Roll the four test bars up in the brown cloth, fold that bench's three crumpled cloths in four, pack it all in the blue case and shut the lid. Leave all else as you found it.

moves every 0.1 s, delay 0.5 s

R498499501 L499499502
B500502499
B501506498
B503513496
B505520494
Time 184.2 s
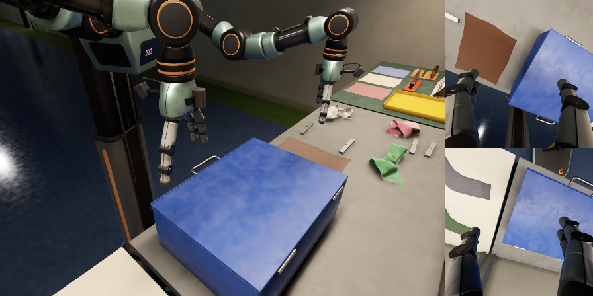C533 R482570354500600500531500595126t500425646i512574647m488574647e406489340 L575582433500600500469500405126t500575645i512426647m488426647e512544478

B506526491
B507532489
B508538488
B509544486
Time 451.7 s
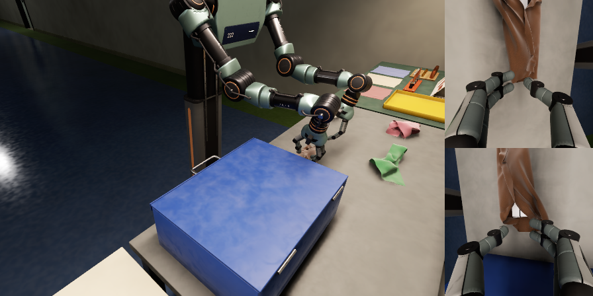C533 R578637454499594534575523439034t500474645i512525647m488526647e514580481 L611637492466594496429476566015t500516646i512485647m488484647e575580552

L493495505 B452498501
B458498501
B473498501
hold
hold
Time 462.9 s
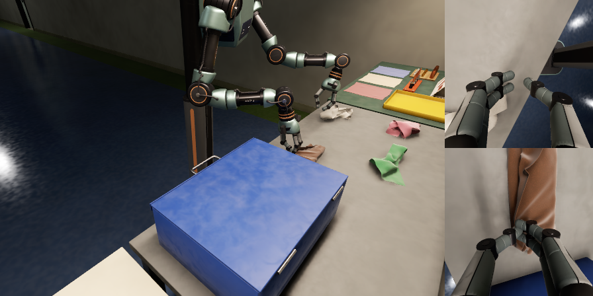C533 R571649478526596490572474435000t500498645i512502646m488501646e477593498 L628637566471594481407476527015t500516646i512485647m488484647e570580603

R497499502
R496500504
R496500504
R496500504
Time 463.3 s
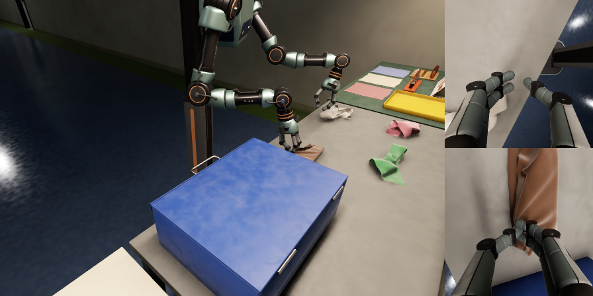C533 R571649478526596490572474435000t500498645i512502646m488501646e477593498 L628637566471594481407476527015t500516646i512485647m488484647e570580603

R495500504
R494500505
R494500505
R495500505
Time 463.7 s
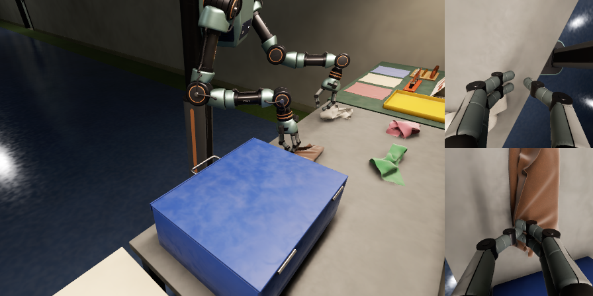C533 R570649478526596490572474435000t500498645i512502646m488501646e476593499 L628637566471594481407476527015t500516646i512485647m488484647e570580603

R495499504
R495499504
R496500504
R496500504
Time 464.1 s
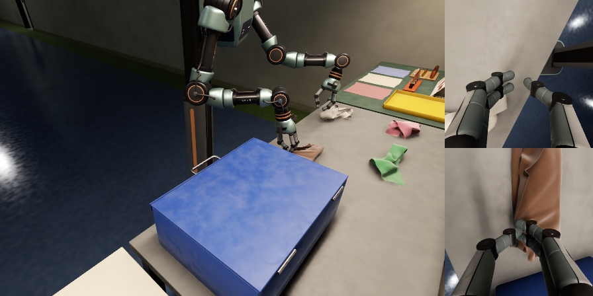C533 R569649480526596490572474435000t500498645i512502646m488501646e475593500 L628637566471594481407476527015t500516646i512485647m488484647e570580603

R495500504
R495500504
hold
hold
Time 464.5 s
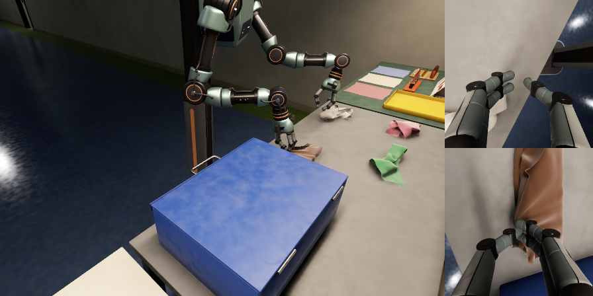C533 R567650481526596490572474435000t500498645i512502646m488501646e473593502 L628637566471594481407476527015t500516646i512485647m488484647e570580603

R498499501
hold
hold
hold
